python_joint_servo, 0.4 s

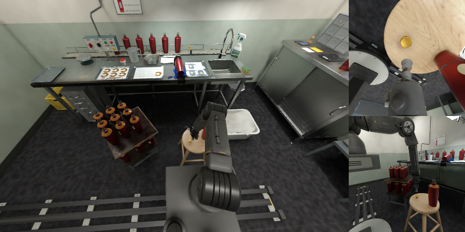R joints 15 84 9 85 131 -13 -23, 503 -55 283, 3 -2 -100, 83 -55 4, 40. Torso joints 482. Base. Camera 15 147 1270, 62 -4 -79, -6 -100 0
arm.servo_j([0.260, 1.459, 0.165, 1.492, 2.292, -0.231, -0.401])
arm.gripper.move(0.040)
torso.move(0.482)
base.move(0.000, 0.000, 0.000)

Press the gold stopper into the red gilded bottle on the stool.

arm.servo_j([0.309, 1.541, 0.268, 1.361, 2.291, -0.357, -0.498])
